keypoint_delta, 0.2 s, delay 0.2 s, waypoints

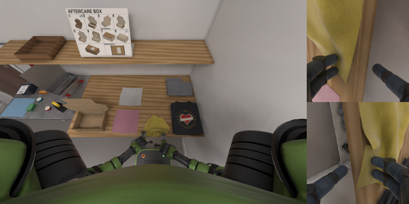R 91 1016 196, 1 65 76, 0 -76 65, 37, tips 0 -25 145, 12 29 147, -12 29 147. L -90 1019 207, 0 75 66, 0 66 -75, 54, tips 0 32 145, 12 -39 147, -12 -39 147. Base. Head 0 60. Camera 1007, 0 87 50, 100 0 0

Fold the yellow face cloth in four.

R501504496499484517499502496t500505499i500493499m500493499 L497504487499483526499493501t500496501i500510500m500510500 B500500500 E499500
